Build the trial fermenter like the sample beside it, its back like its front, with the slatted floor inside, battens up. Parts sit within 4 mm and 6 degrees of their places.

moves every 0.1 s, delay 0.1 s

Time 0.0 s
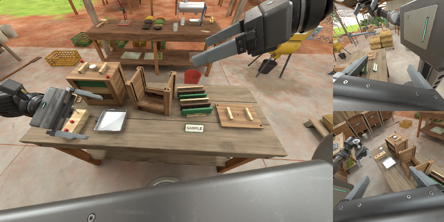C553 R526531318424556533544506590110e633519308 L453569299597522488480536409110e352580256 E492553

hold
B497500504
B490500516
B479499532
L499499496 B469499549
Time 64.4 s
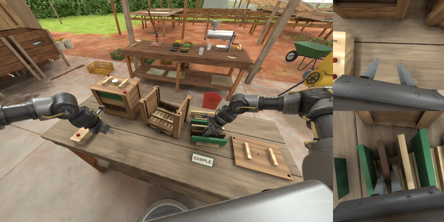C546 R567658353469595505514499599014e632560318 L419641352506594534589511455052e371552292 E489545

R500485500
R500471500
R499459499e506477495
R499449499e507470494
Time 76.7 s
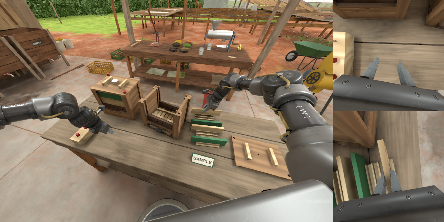C546 R574647398463593506514499599014e608555334 L419641352506594534589511455052e371552292 E489545

R485442506499503500500
R479444508499505499500
R472446508499507498500
R468448508499508498500
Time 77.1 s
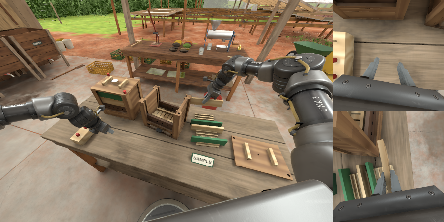C546 R569624400464593507519500598014e607541334 L419641352506594534589511455052e371552292 E489545

R465451508499509498500
R461454508499509498500
R458459507499509497500
R454462506499509498500
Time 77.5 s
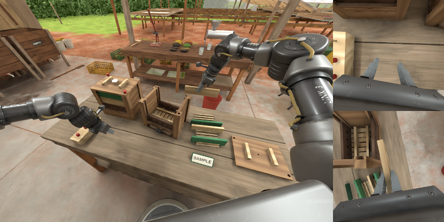C546 R555604403468594510530500595014e596530336 L419641352506594534589511455052e371552292 E489545

R450467503499509498500
R447473501500508498500
R444483499500507498500
R443492498500505499500
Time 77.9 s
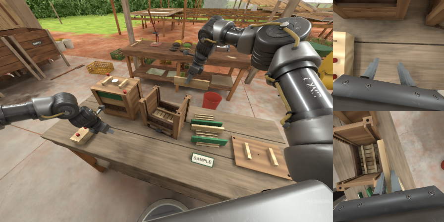C546 R536591405472595513542500591014e579523337 L419641352506594534589511455052e372552292 E489545

R445504498499504500500
R453513500
R470517500
R484515501
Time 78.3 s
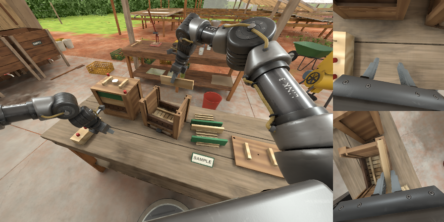C546 R514591405474596513547501588014e560525338 L419641352506594534589511455052e372552292 E489545

R496509500
hold
hold
hold
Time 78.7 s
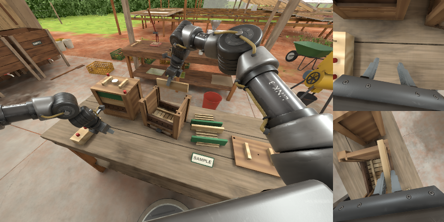C546 R510596405473595514547501588014e557527339 L419641352506594534589511455052e371552292 E489545

hold
R499504500500500499500
R499508500
R499510500
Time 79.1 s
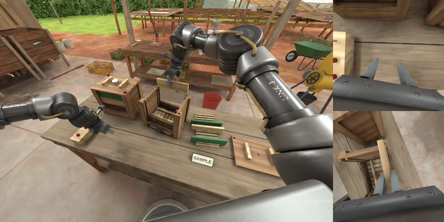C546 R510596405474596514547500588014e557528339 L419641352506594534589511455052e372552292 E489545

R499510500
R499509500501500500500
R498508501
R499507500501500501500
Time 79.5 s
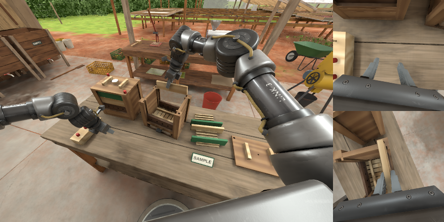C546 R509600405474596514547500588014e557530339 L419641352506594534589511455052e372552292 E489545

R499507500501500502500
R500508500502499504500
R500509500502499504500
R500512500502500504500
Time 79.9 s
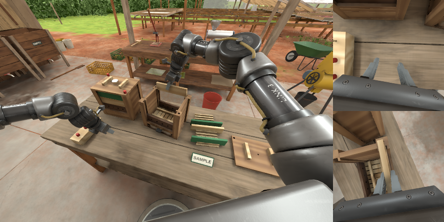C546 R509603406472595516547499588014e561532341 L419641352506594534589511455052e371552292 E489545

R501516499501500503500
R500524499501500502500
R500532500
R501539500
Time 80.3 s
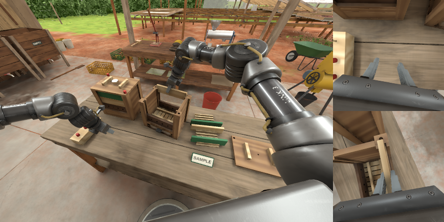C546 R509610405468593518547499588014e567537342 L419641352506594534589511455052e371552292 E489545

R500540500
R500531500
R500520500
R500512499
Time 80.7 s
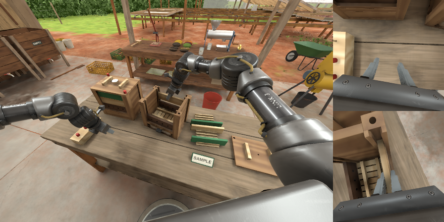C546 R509625405468593518547500588014e567546343 L419641352506594534589511455052e371552292 E489545

R500509499500500500516
hold
hold
hold
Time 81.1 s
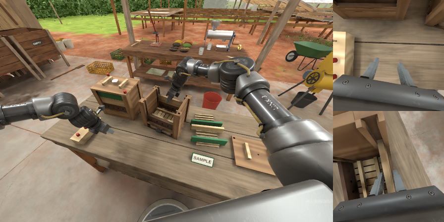C546 R510629405467593518547500588030e567549343 L419641352506594534589511455052e372552292 E489545

hold
hold
R500494500
R500486500
R500472500
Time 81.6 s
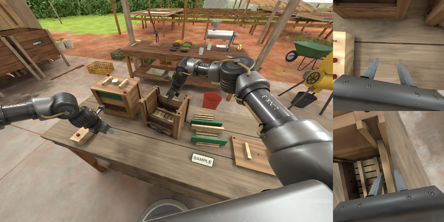C546 R509627405467593518547499588030e567548343 L419641352506594534589511455052e372552292 E489545

R501461499
R500449499
R501445499
R505447497
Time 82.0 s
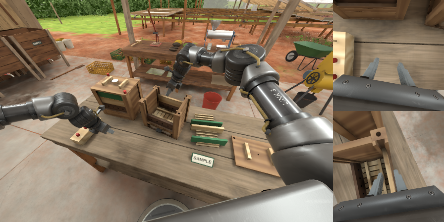C546 R510611405467593518547499588030e568539342 L419641352506594534589511455052e371552292 E489545

R512453494500499500500
R526466487500497500500
R539475481499496500500
R550488477499496500500
